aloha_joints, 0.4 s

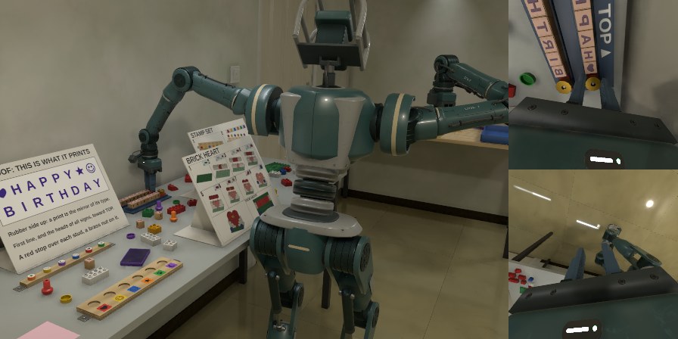R joints 121 71 -91 120 -67 108 114, 339 -300 345, 1 1 -100, -88 -48 -1, 31. L joints -8 110 -78 74 -4 36 74, 90 722 39, 0 1 -100, 40 92 1, 26. Torso joints 373. Base. Camera -1398 -423 633, 87 41 -27, 43 -90 2
[-0.146, 1.927, -1.370, 1.285, -0.078, 0.630, 1.293, 0.24, 2.107, 1.241, -1.590, 2.097, -1.163, 1.885, 1.992, 0.28, 0.373, 0.000, 0.000, 0.000]

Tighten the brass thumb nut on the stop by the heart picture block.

[-0.343, 1.945, -1.279, 1.286, 0.102, 0.636, 1.912, 0.37, 2.106, 1.241, -1.590, 2.098, -1.163, 1.885, 1.991, 0.28, 0.373, 0.000, 0.000, 0.000]
